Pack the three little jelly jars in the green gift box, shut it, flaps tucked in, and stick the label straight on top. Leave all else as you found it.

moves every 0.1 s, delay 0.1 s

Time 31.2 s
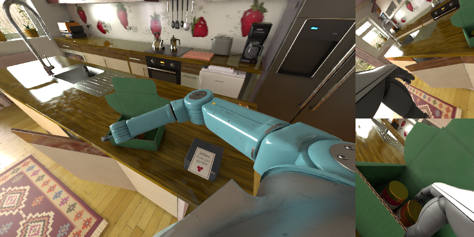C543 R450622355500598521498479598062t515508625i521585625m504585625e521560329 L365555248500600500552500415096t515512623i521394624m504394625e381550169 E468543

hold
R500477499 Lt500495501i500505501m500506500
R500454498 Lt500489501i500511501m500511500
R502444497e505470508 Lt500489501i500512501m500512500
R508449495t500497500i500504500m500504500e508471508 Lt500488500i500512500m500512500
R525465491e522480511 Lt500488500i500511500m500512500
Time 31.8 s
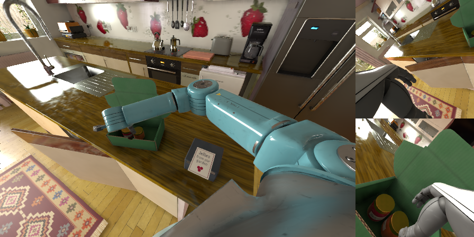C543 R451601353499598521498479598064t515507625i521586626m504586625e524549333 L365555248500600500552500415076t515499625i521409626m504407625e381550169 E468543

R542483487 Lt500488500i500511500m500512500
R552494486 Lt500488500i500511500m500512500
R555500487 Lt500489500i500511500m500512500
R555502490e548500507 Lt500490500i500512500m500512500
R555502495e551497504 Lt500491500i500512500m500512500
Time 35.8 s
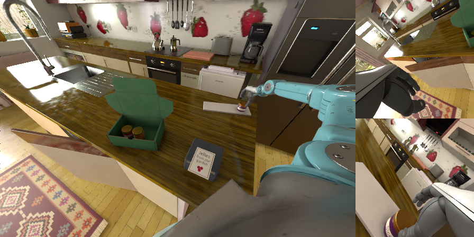C543 R611612413500598521498479598069t515505625i521589625m504589625e610547312 L365555248500600500552500415022t515472624i521434625m504435625e381550169 E468543

R500519500
R500519499
R499514500
R500506500
hold
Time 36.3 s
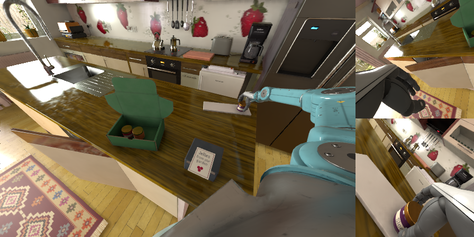C543 R611620413500598521498479598069t515505625i521589625m504589625e608549314 L365555248500600500552500415022t515472624i521434625m504435625e381550169 E468543

Rm500499500
Rt500505500i500494500m500494500
Rt500511500i500489500m500488500
Rt500511500i500489500
Rt500500499i500502500m500502500
Rt500503500i500501500m500504500
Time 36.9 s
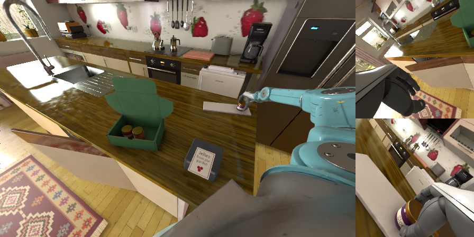C543 R611620413500598521498479598053t515512625i521580626m504579626e608549314 L365555248500600500552500415022t515472624i521434625m504435625e381550169 E468543

Rt501510499i500496499m500501499
Rt501518498i500487499m500492499
Rt501517498m500491499
Ri500486498m500492499
Rt501517497
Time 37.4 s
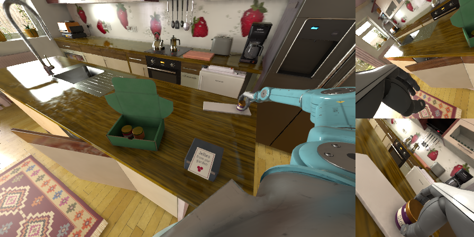C543 R611620413500598521498479598050t516514624i521580625m504579625e608549314 L365555248500600500552500415022t515472624i521434625m504435625e381550169 E468543

hold
hold
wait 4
R501482499
R499464499
R493457495
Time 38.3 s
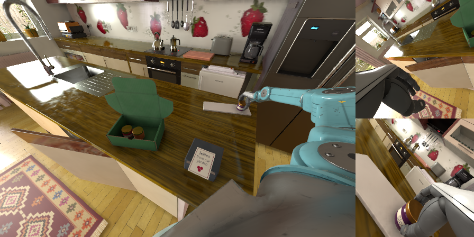C543 R611615412500598520498480598050t515514624i522579625m504578625e610547311 L365555248500600500552500415022t515472624i521434625m504435625e381550169 E468543

R482462489
R470475482
R460488477
R455494474
R454496473
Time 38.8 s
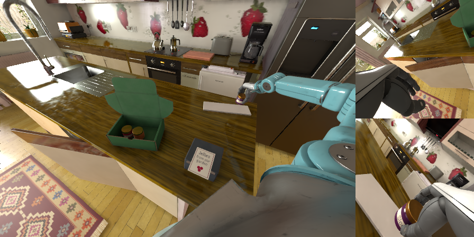C543 R597602404500598521498479598050t515514624i522579625m504578625e617542302 L365555248500600500552500415022t515472624i521434625m504435625e381550169 E468543

R453496473
R454497473
R454497474i499489499m501495499
R454497474
R453497473
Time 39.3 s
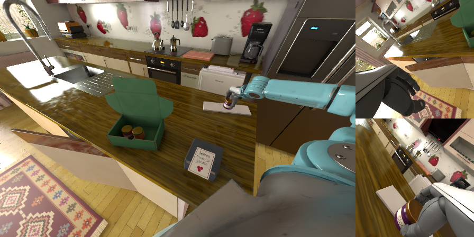C543 R572600390500598521498479598050t515514624i522579625m504578625e618541300 L365555248500600500552500415022t515472624i521434625m504435625e381550169 E468543

R453497473
R454497473
R454497473
R454496474
R454497474
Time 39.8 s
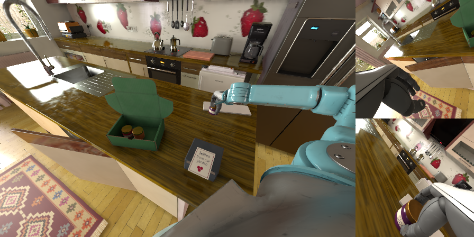C543 R547598375500598521498479598050t515514624i521579625m504579625e612544309 L365555248500600500552500415022t515472624i521434625m504435625e381550169 E468543

R454497473e473504530
R454497473
R455495474
R455497473
R454497473
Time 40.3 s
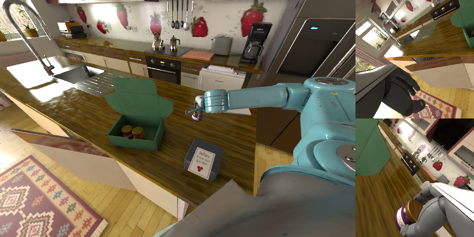C543 R523597361500598521498479598050t515514624i521579625m504579625e594547325 L365555248500600500552500415022t515472624i521434625m504435625e381550169 E468543

R454497473e448506527
R453497476e445503524
R451498480e441504519
R449499485e441504514
R448500490
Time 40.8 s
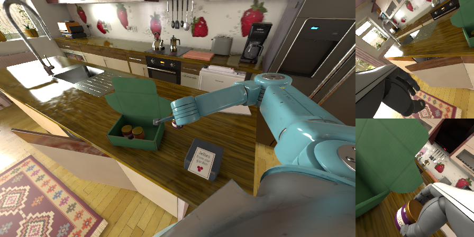C543 R497596348500598521498479598050t515514624i521579625m504579625e564550337 L365556248500600500552500415022t515472624i521434625m504435625e381550169 E468543

R448501498
R448503505
R449504511
R454504514e462499495
R472503511
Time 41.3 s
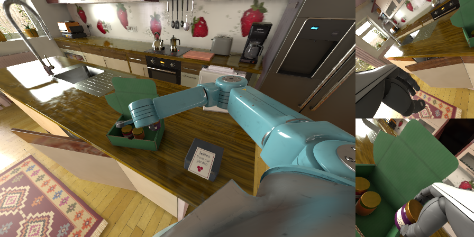C543 R469597350500598520498480598050t516514624i521579625m504579625e538552337 L365555248500600500552500415022t515472624i521434625m504435625e381550169 E468543

R490500505
hold
hold
hold
R500500500
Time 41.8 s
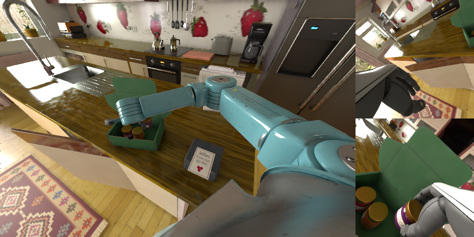C543 R464597352500598521498479598050t516514624i521579625m504579625e536551336 L365555248500600500552500415022t515472624i521434625m504435625e381550169 E468543

hold
L500500500
hold
hold
R501514500
R502528500
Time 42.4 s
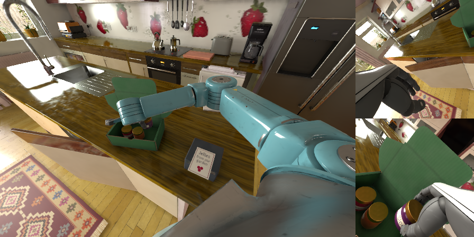C543 R465599352500598521498479598050t516514624i521579625m504579625e536552336 L365555248500600500552500415022t515472624i521434625m504435625e381550169 E468543

R502534500
R501533500
R501532499e498515496
R501531499e498512496
R500523500t502518498
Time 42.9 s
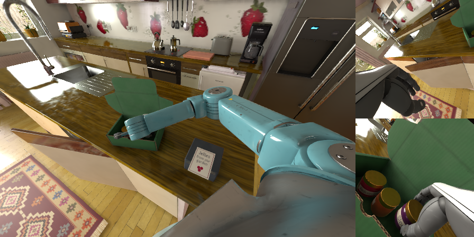C543 R465618352500598521498479598050t516514624i521579625m504579625e536561334 L365556248500600500552500415022t515472624i521434625m504435625e381550169 E468543

R500516500t502514498i499491499m500496499
R500508500t500505500i500497500m500499500
Rt499500500i500501500m500501500
Rt499499500i500501500m500501500
Rt500498500i500502500m500502500
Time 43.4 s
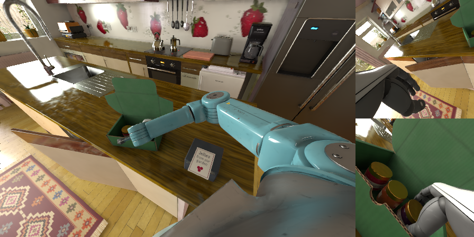C543 R465622352500598521498479598053t516512625i521581626m504580625e536564333 L365556248500600500552500415022t515472624i521434625m504435625e381551169 E468543

Rt500498500i500502500m500502500
Rt500495500i500505500m500505500
Rt500497500i500504500
hold
hold
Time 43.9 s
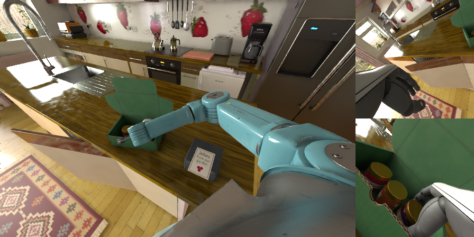C543 R465622352500598521498479598062t516508625i522586626m504585625e536564333 L365556248500600500552500415022t515472624i521434625m504435625e381551169 E468543

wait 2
R500481500 L507499509502507503500
R500461499 L515497519503514506500
R500453497e501476506 L518496522503517507500
R499455493e498476505 L518497520504517507500
R497460483e493481502 L516497519504517507500
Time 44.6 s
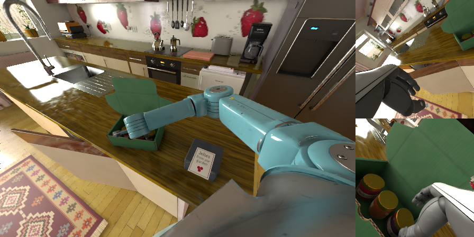C543 R465606351499598521498479598062t516508625i522586626m504585625e536555336 L370555255492600504534507406022t515472624i521434625m504435625e381544168 E468543

R495465472e486479500 L515497519504517507500e506464489
R495468467e481468498 L515496518504517507500e507466492
R495472468e480463496 L514498517504516506500e505475498
R497483480e488475497 L508498511503510503500
R499494493
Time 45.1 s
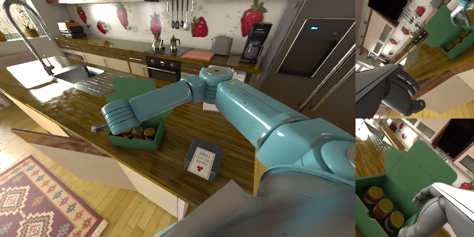C543 R463589337499598521498479598062t516508625i522586626m504585625e528540335 L378553265483597514504515401022t515472624i521434625m504435625e384528165 E468543

hold
L500500500500500500500
hold
hold
B501502497
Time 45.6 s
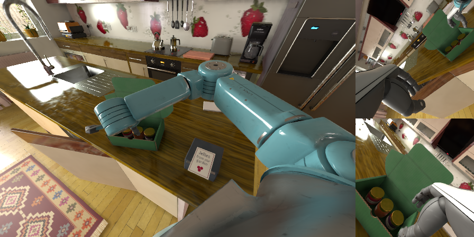C543 R463588336500598521498479598062t516508625i522586626m504585625e528540335 L378553265483597515503516401022t515472624i521434625m504435625e384529165 E468543

B503509489
B507518477
B511527465
B514535454
B517542444
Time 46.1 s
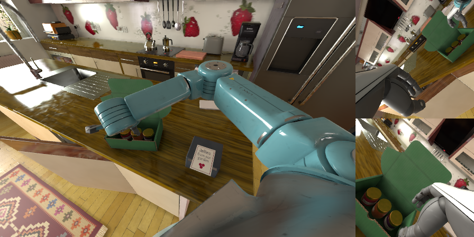C543 R463588336500598521498479598062t516508625i522586626m504585625e528540335 L378553265483597515503516401022t515472624i521434625m504435625e384529165 E468543

R499500500 B520547437
B522552431
B524555427
B525556425
B525555425
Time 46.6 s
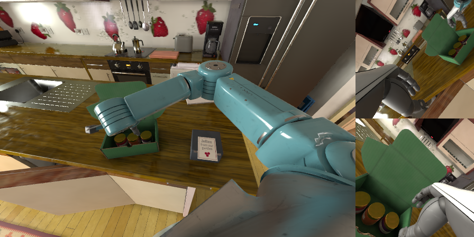C543 R463588336500598521498479598062t516508625i522586626m504585625e529540335 L378553265483597515503516401022t515472624i521434625m504435625e384528165 E468543

B524554427
B523551431
B520547437
L501500501 B517541445
B514534454
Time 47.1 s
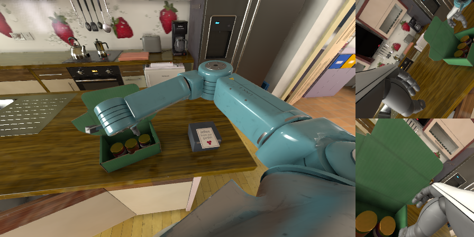C543 R463588336500598521498479598062t516508625i522586626m504585625e529540335 L378553265483597515503516401022t515472624i521434625m504435625e385528165 E468543

B511527464
B507518476
B504509488
hold
hold
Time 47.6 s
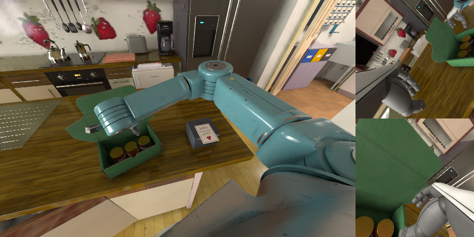C543 R463588336500598521498479598062t516508625i522586626m504585625e529540335 L378553265483597515503516401022t515472624i521434625m504435625e384528165 E468543

hold
hold
hold
hold
hold
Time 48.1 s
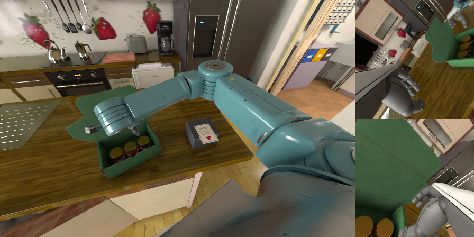C543 R463588336500598521498479598062t516508625i522586626m504585625e528540335 L378553265483597515503516401022t515472624i521434625m504435625e384529165 E468543

R501505497503486499500t499504500i500497500m500497500e511487503 L509507511508507505500
R501510494505472498500t499509500i500492500m500491500e522484505 L517514523516514509500
R501512493506466497500t500512500i500489500m500488500e528492507 L521514529519518511500e492569518
R502512493506466497500t500511500i500488500m500488500e533503506 L521510531517519512500e496547516
R502511494506466497500t500510500i500487500m500488500 L521505532514521512500e497527517
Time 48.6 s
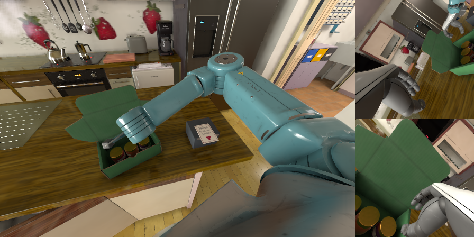C543 R463592334493596527454472585040t515519625i522574626m504573625e539537337 L386557278476587543476538411022t515472624i521434625m504435625e381553170 E468543

R502511494506466497500t500509500i500494500m500495500 L521502532511522513500e495525525
R502511494506466497500t500503500i500495500m500496500 L519498532509523513500
R502511495505466497500t500501500m500499500 L517495533507524513500
R501510496505466498500t500504499i499495499m500497499 L517492533504524514500
R501511496506466498500t500502500i500499500m500499500e529496498 L517490532503524514500
